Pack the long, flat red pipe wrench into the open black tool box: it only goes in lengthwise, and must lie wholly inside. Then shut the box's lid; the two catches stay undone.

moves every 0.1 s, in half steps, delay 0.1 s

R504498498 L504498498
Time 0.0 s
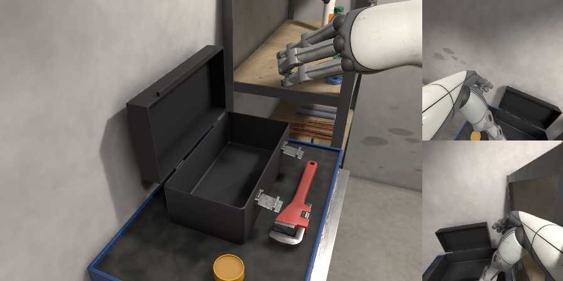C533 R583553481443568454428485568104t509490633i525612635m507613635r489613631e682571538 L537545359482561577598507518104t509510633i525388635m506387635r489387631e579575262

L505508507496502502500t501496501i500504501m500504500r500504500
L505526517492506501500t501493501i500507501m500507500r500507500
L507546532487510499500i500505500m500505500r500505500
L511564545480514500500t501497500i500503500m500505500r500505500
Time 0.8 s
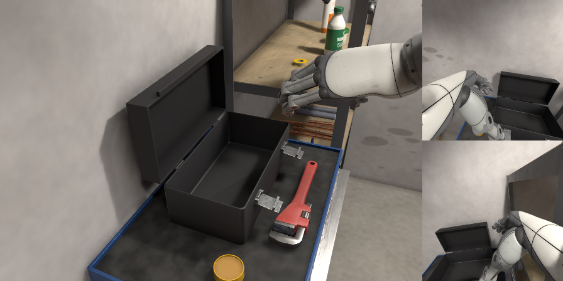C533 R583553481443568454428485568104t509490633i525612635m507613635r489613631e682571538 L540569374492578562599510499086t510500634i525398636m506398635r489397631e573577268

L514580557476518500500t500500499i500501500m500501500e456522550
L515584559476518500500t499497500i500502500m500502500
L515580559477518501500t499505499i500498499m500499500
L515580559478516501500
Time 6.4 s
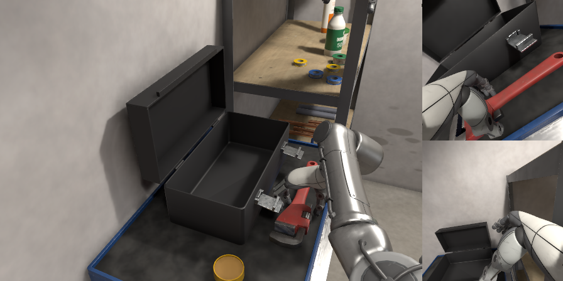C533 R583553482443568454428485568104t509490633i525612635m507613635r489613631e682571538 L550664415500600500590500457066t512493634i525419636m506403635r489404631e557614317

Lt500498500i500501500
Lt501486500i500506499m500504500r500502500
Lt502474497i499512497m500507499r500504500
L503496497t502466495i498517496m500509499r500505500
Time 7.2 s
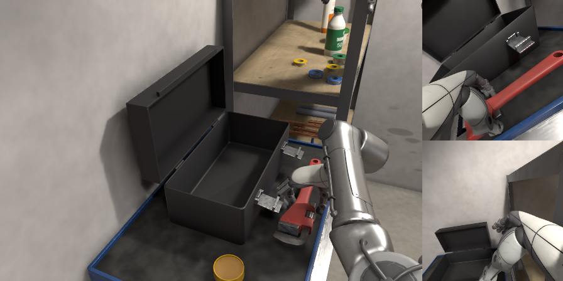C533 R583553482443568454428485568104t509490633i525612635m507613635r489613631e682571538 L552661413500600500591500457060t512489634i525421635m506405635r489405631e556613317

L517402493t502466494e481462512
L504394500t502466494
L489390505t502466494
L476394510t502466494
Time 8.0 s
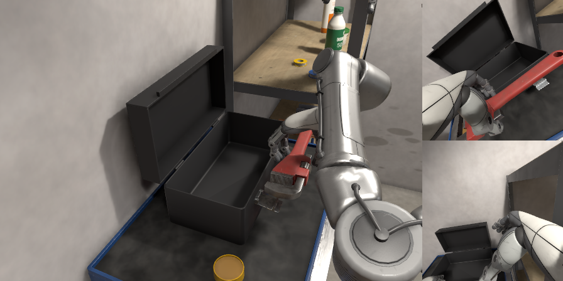C533 R583553482443568454428485568104t509490633i525612635m507613635r489613631e682571538 L543625418501600500590499457060t512490634i524422635m506405635r489405631e549595323

L408488540t501466494
L409492542t501466494
L410494539t501466494e497498543
L414492537t501466494
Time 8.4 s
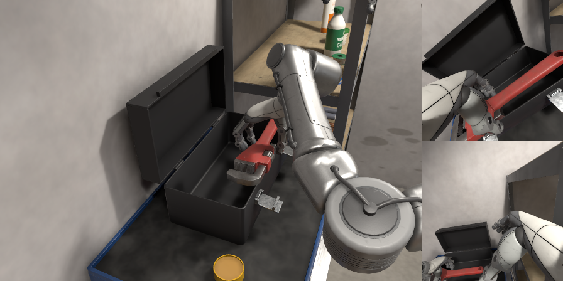C533 R583553482443568454428485568104t509490633i525612635m507613635r489613631e682571538 L523624427501600499590498457060t512490634i525422635m507405635r489405631e547591329

L427494532t501466494
L441494525t501466494
L459494516t501466494
L476492510t501466494
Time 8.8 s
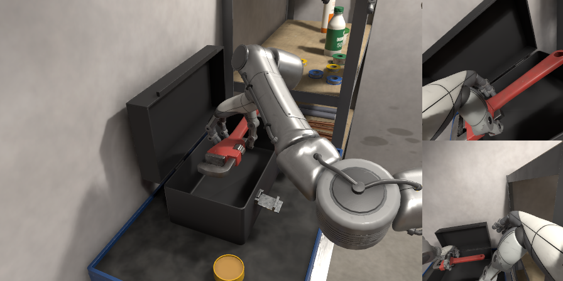C533 R583553482443568454428485568104t509490633i525612635m507613635r489613631e682571538 L508624434501600499590498457060t512490634i525422635m507405635r489405631e546589338

L488492503t501466494
Lt501466494
Lt501466494
Lt501466493
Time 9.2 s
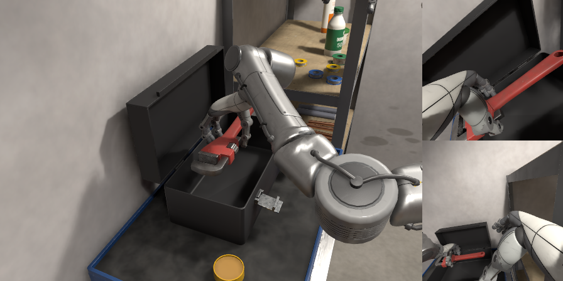C533 R583553482443568454428485568104t509490633i525612635m507613635r489613631e683571538 L505624435500600500590500457060t512490634i525422635m507405635r489405631e546589340

L503496497t501466493
L503514497499500503500t501466494
L503536497t501466494
L503564497496500502500t501466494e509540507
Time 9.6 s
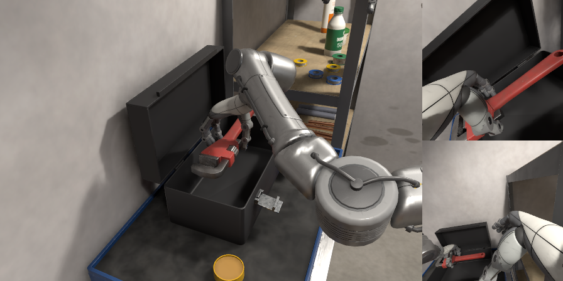C533 R583553482443568454428485568104t509490633i525612635m507613635r489613631e682571538 L505627435500600499590500457060t512490634i525422635m507405635r489405631e546589339

L503584497496500502500t501466494
L503596497t501466494
L501592497t501466494
L503578497t501466494
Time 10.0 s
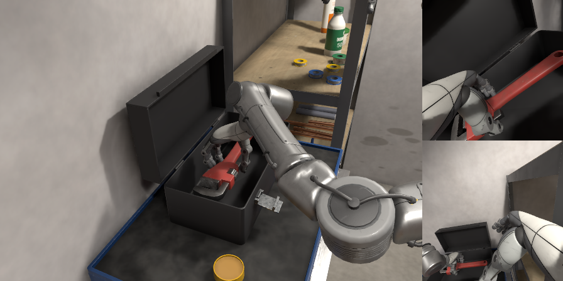C533 R583553482443568454428485568104t509490633i525612635m507613635r489613631e682571538 L505647435499600497590500457060t512490634i525422635m507405635r489405631e549599339

L503560497t501466494r501505500
L505542496t501466494e511528506
L503526497t501466494
L504516498t501466494r500505500
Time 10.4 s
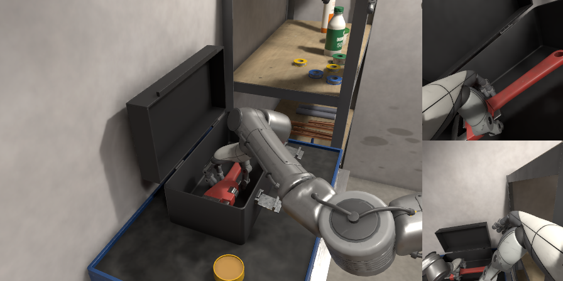C533 R583553482443568454428485568104t509490633i525612635m507613635r489613631e682571538 L505660435499600498590500457060t512490634i525422635m507405635r489405631e551606340

L502510499t501466494
L503504497t501466494
Lt501466494
Lt501466494
Lt501466494
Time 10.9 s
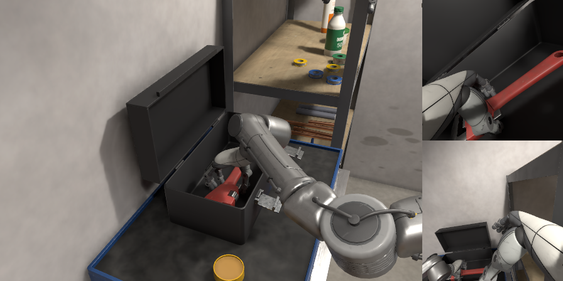C533 R583553482443568454428485568104t509490633i525612635m507613635r489613631e683571538 L505663435499600498590500457060t512490634i525422635m507405635r489405631e552608340

L501500497t500474496i498514497m500508499r500504500
Lt500491500i499505500m500503500r500501500
L503494497t500501500i500499500m500499500r500499500
L503478497
L501456497i500499500m500499500r500499500
L501428497t500500499m500499500r500499500
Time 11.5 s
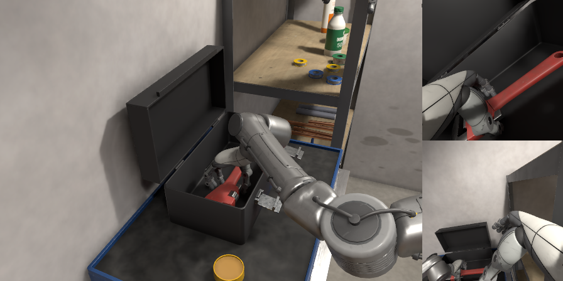C533 R583553482443568454428485568104t509490633i525612635m507613635r489613631e682571538 L505662435499600498590500457064t512492634i525420636m507404636r489404631e552607340

L501408497t500502500i500497500m500497500r500497500e486462504
L500400500503504501500t499504500i500491500m500494500r500493500e486460504
L498396501503506503500t499505501i500486500m500492500r500492500e486456504
L497396503503506503500t500502500i500487500m500495500
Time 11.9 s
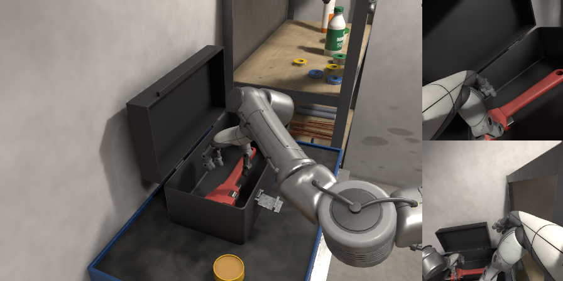C533 R583553482443568454428485568104t509490633i525612635m507613635r489613631e682571538 L505644435498600499590501456070t511494634i525416636m507400636r489400631e549599339

L495398504506508504500m500499500r499499500
L494398507509510505500m500502500r499501500
L494396507509510505500r500502500e492458506
L493396505509508505500m500503500r500503500e493460505
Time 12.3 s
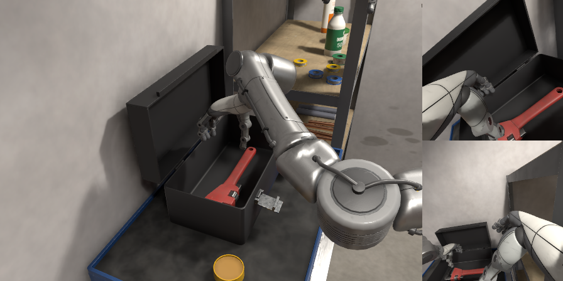C533 R583553482443568454428485568104t509490633i525612635m507613635r489613631e682571538 L504622437495600503587506451080t511496634i525403636m507396636r488396631e546589338

L496398506509510505500r500503500e494460507
L494396507507510506500m500503500r500503500e495456509
L494396507507510506500m500503500r500503500e496454511
L491398508509510505500e497456514
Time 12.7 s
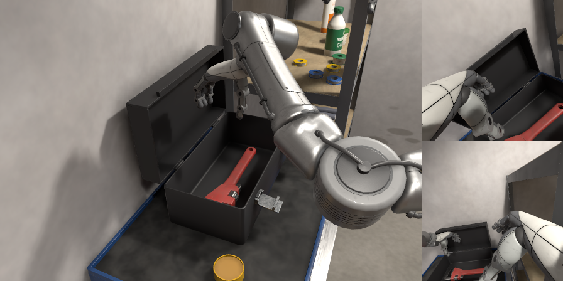C533 R583553482443568454428485568104t509490633i525612635m507613635r489613631e682571538 L502597440491599510582513445078t511496634i525403636m507400636r489400631e545577339

L484402509509510507500e499460518
L470414515509510507500r500501500
L455428522509508505500
L447454523507506506500
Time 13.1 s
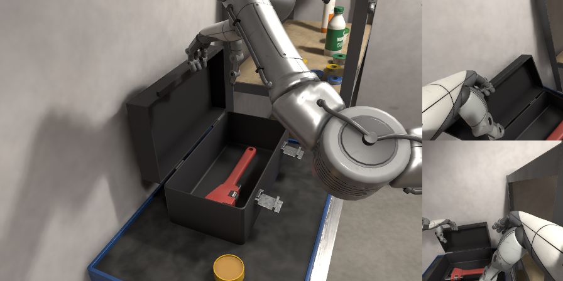C533 R583553481443568454428485568104t509490633i525612635m507613635r489613631e683571538 L498579443488598516578519440078t511496634i525403636m507402636r489401631e545570342

L449474522504506505500
L459490516503504503500
L476494510503502503500
L489498500
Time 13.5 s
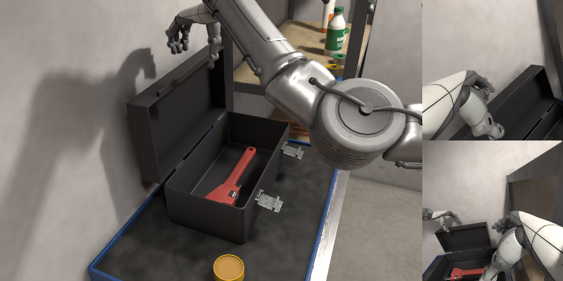C533 R583553482443568454428485568104t509490633i525612635m507613635r489613631e683571538 L486572449487597520575523437078t511496634i525403636m507402636r489402631e546565351

hold
hold
hold
L497512499t500498500m500502499r500502500
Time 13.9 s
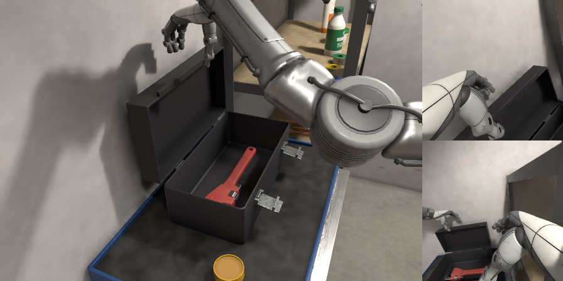C533 R583553481443568454428485568104t509490633i525612635m507613635r489613631e683571538 L485572449486597521574524438078t511496634i525403636m507402636r489402631e546565351

L493526503501500502500t501494500i500503499m500505499r500505500
L490532502t501491500i500507499m500508500r500508500
L491532500t502490501i500509500m500510501r500510500
L494528501503500501500t502490500i500510500m500510500r500510500e501526508
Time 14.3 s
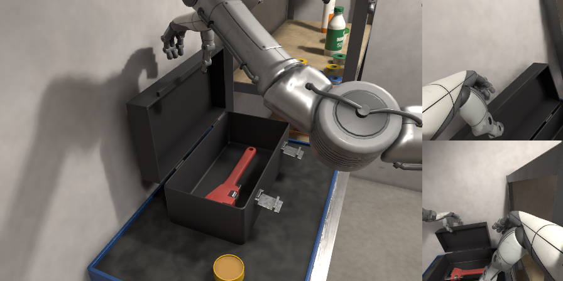C533 R583553482443568454428485568104t509490633i525612635m507613635r489613631e683571538 L483578450486597521574524438064t512489634i525408635m507409635r489409631e546568351

L496522500t502490500i500510500m500510500r500510500
L497514497501500502500t501491500i500511500m500510500r500511500
L501506497t501491500i500511500m500510500r500505500
L510502493502500506500t500498500i499502500m500501500r500505500
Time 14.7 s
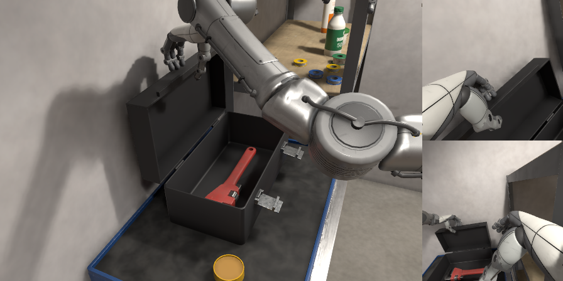C533 R583553482443568454428485568104t509490633i525612635m507613635r489613631e683571538 L482582450485596522574525438042t514478634i525420635m507420635r489421631e546571351

L519500488504500509500t501487497i499507499m500504499r500504500
L531502480506498515500t500499500i500502500m500503500r500503500
L541502478510500518500i501500500m500501500r500502500
L548504475511500521500t500494499i500505499m500501500r500503500
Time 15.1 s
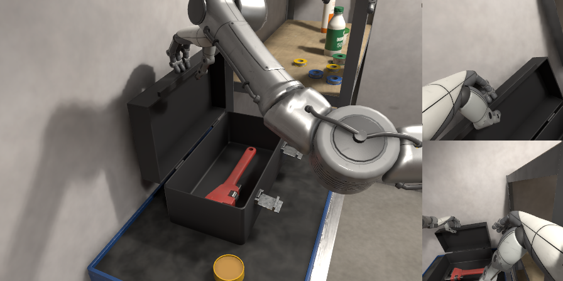C533 R583553482443568454428485568104t509490633i525612635m507613635r489613631e683571538 L486583449476594525572534439027t515470633i525426635m507427635r489426631e545576342

L552508473510500524500t501482495i499510497m500503498e502538445
L552512473510500524500t501484495e506544447
L552514475510502524500t498509502i500497501m500500501r500498500e508544453
L551514476510502524500t497516505i501493503
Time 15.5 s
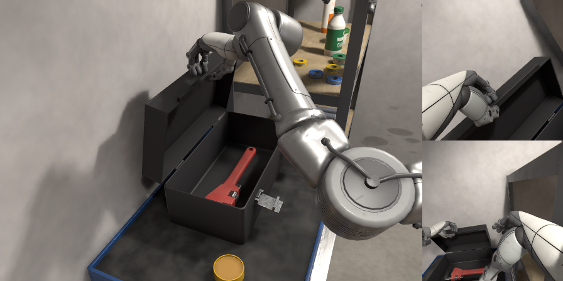C533 R583553481443568454428485568104t509490633i525612635m507613635r489613631e683571538 L495584444462587532565549443010t518457630i524433633m507429634r489429631e545582332

L550514474511500521500
L543512479510500518500t499504500i500499500
L532508484506500515500
L516504491t500499500
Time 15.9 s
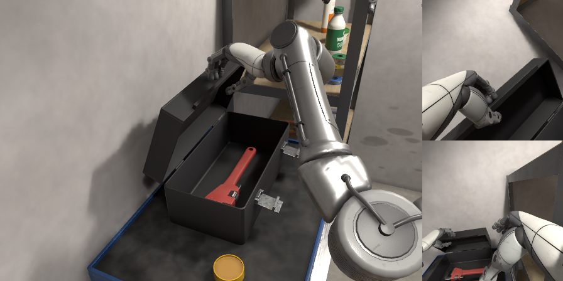C533 R583553481443568454428485568104t509490633i525612635m507613635r489613631e682571538 L504587440449577539556564447030t515473635i525426636m507427635r489427631e548591323

L506502498501500502500t500499500
hold
hold
L506496499503506501500t500501500i500499500m500498500r500498500
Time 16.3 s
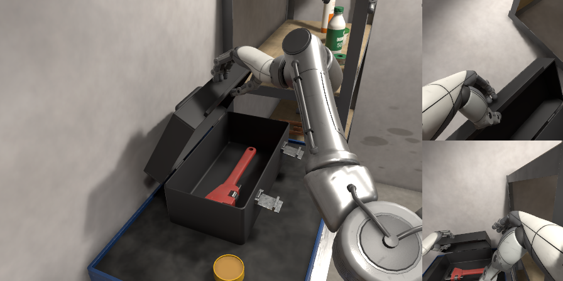C533 R583553482443568454428485568104t509490633i525612635m507613635r489613631e682571538 L506588439446574540553567448029t515472634i525427635m507427635r489427631e548593321

L512496502505510502500t499505500i500495500m500494500r500495500
L519500498509514500500t499509500i500492500m500491500r500492500
L524506494512518502500t498513499i500490500m500490500r500490500
L526512489514522503500t498512499i500489500m500490500r500489500
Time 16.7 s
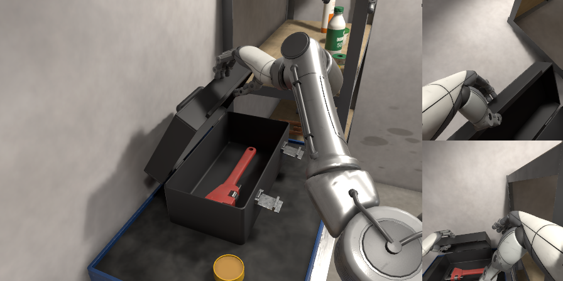C533 R583553482443568454428485568104t509490633i525612635m507613635r489613631e682571538 L509588440449572547548570447043t514479634i525420635m507420636r489420632e550595317

L529516487514524503500t498513499i500489500m500490500r500489500
L533524486514522503500t498514499i500489500m500490500r500490500
L536532482514522503500t498514499i500490500m500489500r500490500
L537540480514524503500t498514499i500490500m500489500r500490500
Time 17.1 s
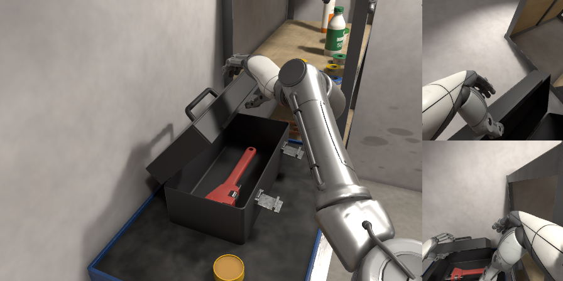C533 R583553481443568454428485568104t509490633i525612635m507613635r489613631e682571538 L516592438456565562538576447076t511498633i525406635m507407636r489406632e554601307

L538544477514524503500t498510499i500492500m500492500r500492500
L536550478514524503500
L532552478514522503500t500501500
L526554480513522501500t500497501
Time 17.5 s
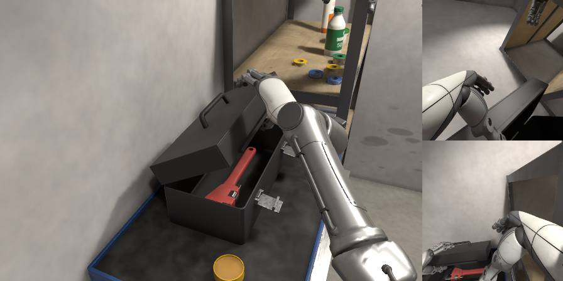C533 R583553481443568454428485568104t509490633i525612635m507613635r489613631e682571538 L524602435467557575527582450098t509511632i525397636m507397636r489396632e560606298

L523554482513524501500t501495502
L520550485512522502500t501493502
L514548487510518502500t501492502
L511542491507512501500t501491502
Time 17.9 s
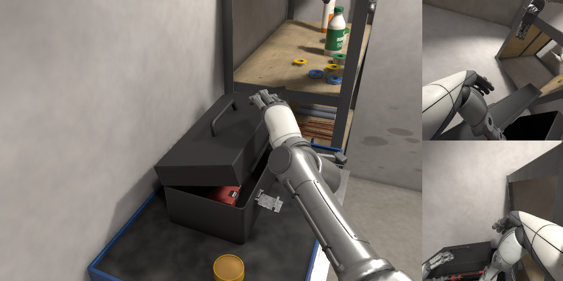C533 R583553481443568454428485568104t509490633i525612635m507613635r489613631e682571538 L529611432478550584520586454097t509510633i525396636m507397636r489396632e562607294

L510536493505508502500t501491501e501504502
L509530496t501491501e500504504
L507526497t501492501e502508504
L507522497500502500500t501493501e502510504
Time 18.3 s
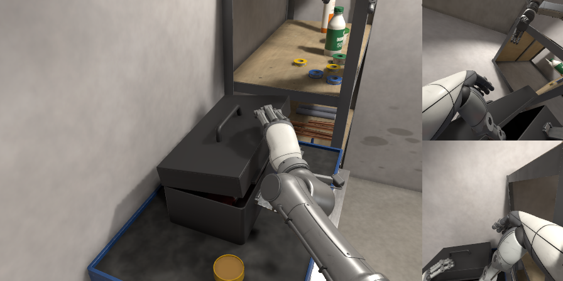C533 R583553481443568454428485568104t509490633i525612635m507613635r489613631e682571538 L531620430483546587517588456091t510503633i525396636m507397636r489396632e563609293

L506516498
L504514498
L502512499
L502510499t501495500
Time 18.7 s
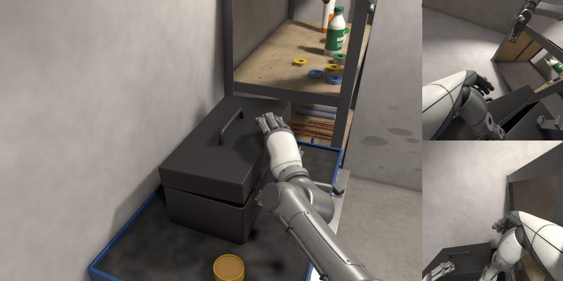C533 R583553481443568454428485568104t509490633i525612635m507613635r489613631e682571538 L532624430483546587516588456089t510501634i525396636m507397636r489396632e564611293

L503506501
L503506501
L502506499
L502506499
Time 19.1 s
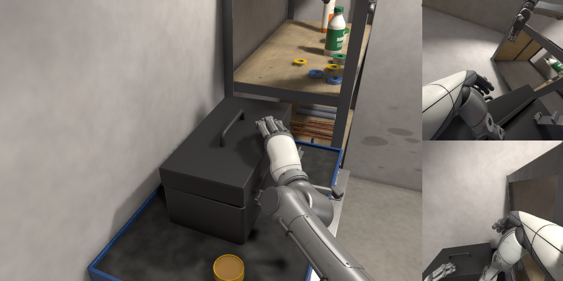C533 R583553481443568454428485568104t509490633i525612635m507613635r489613631e682571538 L532627430483547587516588456088t510501633i525396636m507397636r489396632e565613293

L502504499
L502504499t500496501
L502506499
L502508499t500497501e494496507
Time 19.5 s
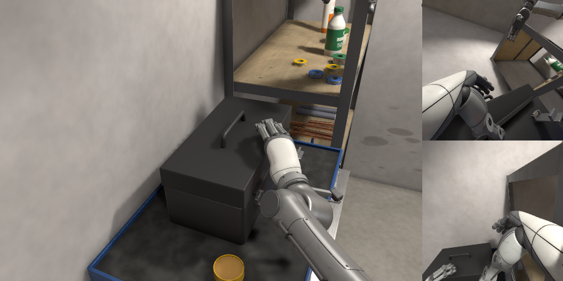C533 R583553481443568454428485568104t509490633i525612635m507613635r489613631e682571538 L532628430483546587516588456087t510499634i525396636m507397636r489396632e565614294

L503508497t500499501e495494504
L517500488t500503500
L534486477t499504500
L542456471t500503499
